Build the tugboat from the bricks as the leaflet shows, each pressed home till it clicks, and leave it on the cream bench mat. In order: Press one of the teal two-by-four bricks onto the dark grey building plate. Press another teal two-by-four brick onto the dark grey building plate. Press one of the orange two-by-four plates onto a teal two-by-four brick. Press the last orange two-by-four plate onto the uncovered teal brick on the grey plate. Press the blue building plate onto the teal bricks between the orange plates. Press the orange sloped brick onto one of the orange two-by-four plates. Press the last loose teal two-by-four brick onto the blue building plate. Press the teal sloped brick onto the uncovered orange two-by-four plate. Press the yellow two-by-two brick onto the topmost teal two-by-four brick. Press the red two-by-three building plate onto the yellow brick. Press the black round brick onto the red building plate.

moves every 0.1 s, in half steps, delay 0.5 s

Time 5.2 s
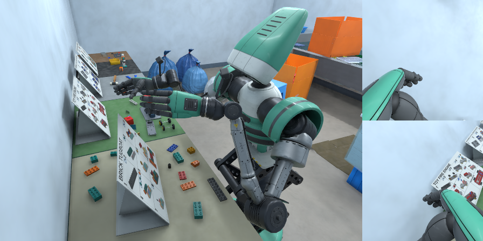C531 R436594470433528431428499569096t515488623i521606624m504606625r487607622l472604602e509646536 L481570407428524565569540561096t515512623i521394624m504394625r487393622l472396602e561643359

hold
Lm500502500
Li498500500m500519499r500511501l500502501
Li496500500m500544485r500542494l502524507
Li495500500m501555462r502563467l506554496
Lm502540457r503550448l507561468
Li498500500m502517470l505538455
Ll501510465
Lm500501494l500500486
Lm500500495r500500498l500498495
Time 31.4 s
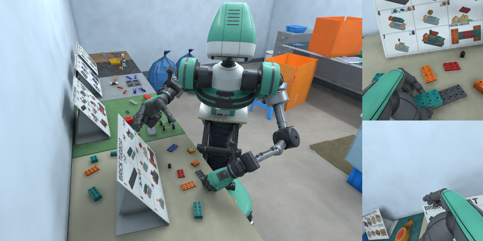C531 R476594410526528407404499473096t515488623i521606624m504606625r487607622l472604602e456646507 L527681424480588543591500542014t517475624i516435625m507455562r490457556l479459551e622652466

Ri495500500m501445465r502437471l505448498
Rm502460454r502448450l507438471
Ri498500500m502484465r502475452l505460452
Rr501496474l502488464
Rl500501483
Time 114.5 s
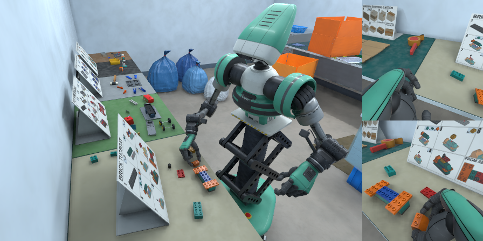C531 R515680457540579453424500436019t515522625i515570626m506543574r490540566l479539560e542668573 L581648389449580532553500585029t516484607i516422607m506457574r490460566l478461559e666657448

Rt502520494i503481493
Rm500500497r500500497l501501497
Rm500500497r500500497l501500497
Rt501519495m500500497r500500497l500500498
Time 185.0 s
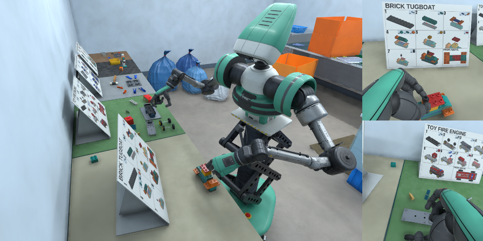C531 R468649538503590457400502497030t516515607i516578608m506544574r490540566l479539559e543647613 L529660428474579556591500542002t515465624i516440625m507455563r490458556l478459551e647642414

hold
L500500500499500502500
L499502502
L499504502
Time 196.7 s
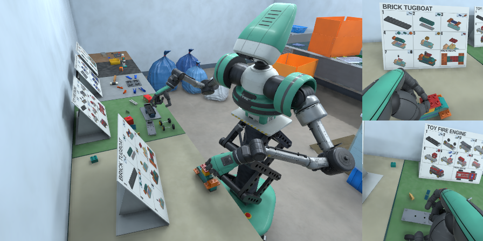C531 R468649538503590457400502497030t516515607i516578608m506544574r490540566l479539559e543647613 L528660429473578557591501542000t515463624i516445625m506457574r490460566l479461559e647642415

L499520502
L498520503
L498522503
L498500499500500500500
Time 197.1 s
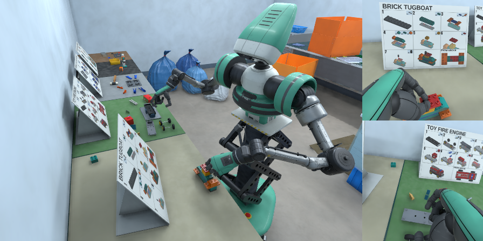C531 R468649538503590457400502497030t516515607i516578608m506544574r490540566l479539559e543647613 L528660429473578556591501542000t516462624i517446624m506457570r490460562l479461556e646642415

L500500500
hold
hold
hold
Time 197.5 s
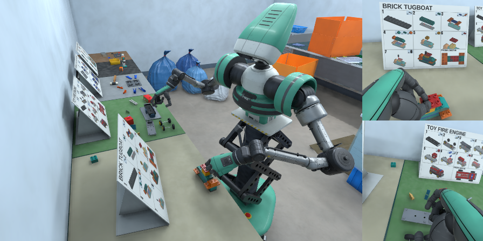C531 R468649538503590457400502497030t516515607i516578608m506544574r490540566l479539559e543647613 L528660429473578556591502542000t517464624i517447624m506457568r490459561l478460555e646643415

hold
L502506501499500497500t499496499
Lt500498500i500501500
Lt500501500i500499500
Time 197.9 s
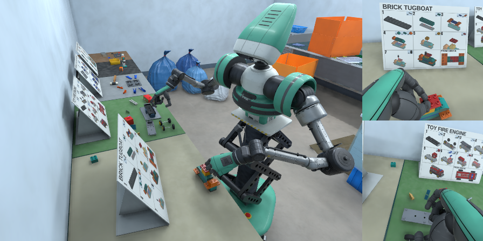C531 R468649538503590457400502497030t516515607i516578608m506544574r490540566l479539559e543647613 L528660429473578556591502542000t517463623i517447624m506457568r490459561l478460555e647643415

L499502502i500499500
L499482502t500502500i500498500
L503460499t500503500i500498500
L519440486t499506500i499493500m500500501r500500501l500500501
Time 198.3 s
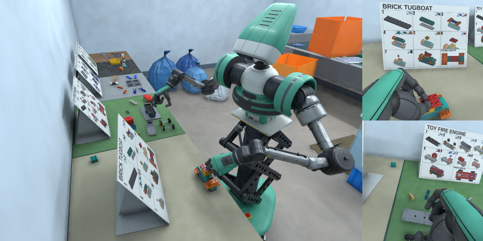C531 R468649538503590457400502497030t516515607i516578608m506544574r490540566l479539559e543647613 L528660429473578556591501542000t517463624i517446625m506457568r490459561l478460555e647642414

L537434474t499512501i499487501m500500502r500500502l500500502
L551430464t499516501i499482501m500501503r500501503
L555430462t499514501i499484501m500501503r500501503l501500502
L548436465m500500502r500500502
L539446471m500499503r500500502l501500502
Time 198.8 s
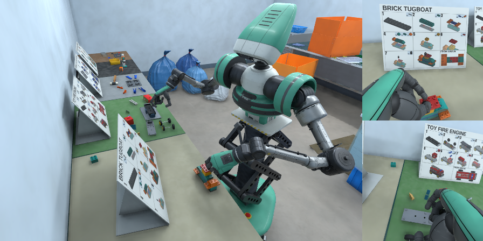C531 R468649538503590457400502497030t516515607i516578608m506544574r490540566l479539559e543647613 L529655429474578556591501542001t517466624i517444624m506457568r490459561l478460555e647640413

L530460477
L523472484
L513484492
hold
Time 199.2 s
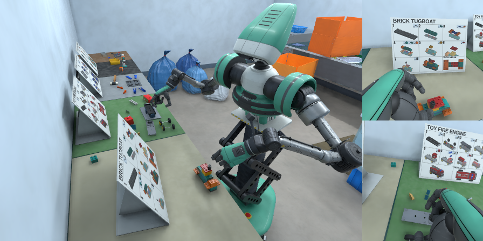C531 R468649538503590457400502497030t516515607i516578608m506544574r490540566l479539559e543647613 L539641422473578556591501542026t515482625i515424626m506458572r490460564l478461558e655632411

hold
hold
hold
hold
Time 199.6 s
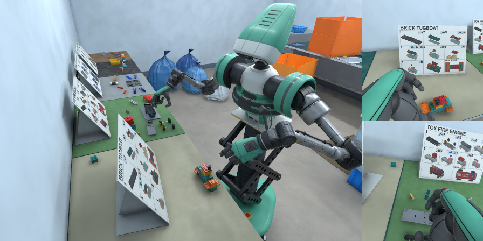C531 R468649538503590457400502497030t516515607i516578608m506544574r490540566l479539559e543647613 L545633417473578556591501542030t515485625i515422626m506457574r490460566l479461559e656631412

hold
hold
hold
hold
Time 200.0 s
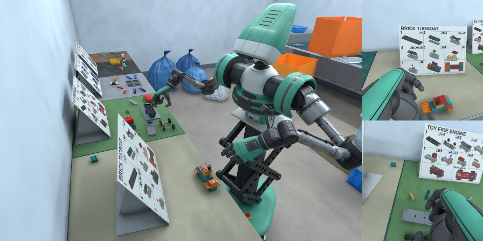C531 R468649538503590457400502497030t516515607i516578608m506544574r490540566l479539559e543647613 L545633417474578556591501542030t515485625i515422626m506457574r490460566l479461559e656631411

hold
hold
hold
hold
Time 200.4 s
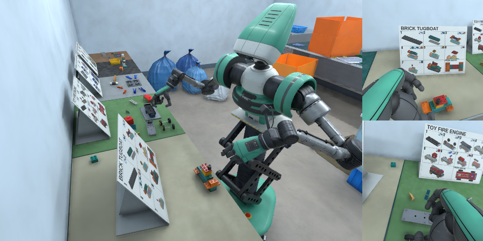C531 R468649538503590457400502497030t516515607i516578608m506544574r490540566l479539559e543647613 L545633417474578556591501542030t515485625i515422626m506457574r490460566l479461559e656631411

hold
hold
hold
hold
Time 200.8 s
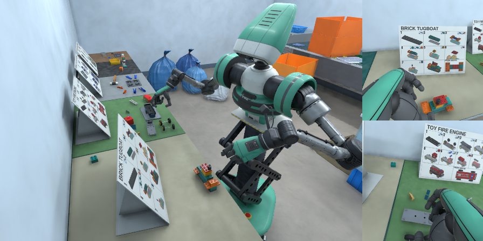C531 R468649538503590457400502497030t516515607i516578608m506544574r490540566l479539559e543647613 L545633417474578556591501542030t515485625i515422626m506457574r490460566l479461559e656631411

done
